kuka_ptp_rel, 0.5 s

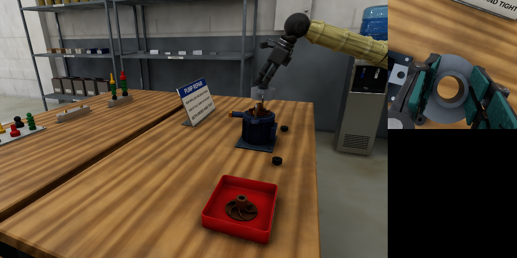R joints 128 75 73 100 -87 -82 -161, 738 -549 196, 46 4 -89, 10 -99 1, 41. Torso joints 425. Camera 491 471 390, 46 -81 -36, -88 -48 -3

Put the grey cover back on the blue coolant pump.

PTP_REL {A1 3.77, A2 -5.19, A3 2.09, A4 2.50, A5 2.97, A6 -4.41, A7 7.72}
GRIP(29.8)
